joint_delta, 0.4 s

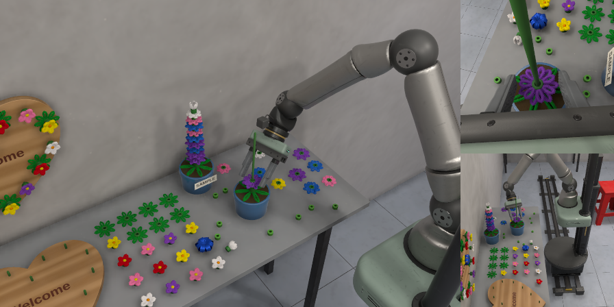R joints -4 28 17 110 49 53 57, 446 295 121, -22 67 -71, 95 31 0, 57. Torso joints 400. Camera -311 879 1050, 62 -42 -66, -55 -83 1

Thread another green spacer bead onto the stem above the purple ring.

R500502500501501498498510
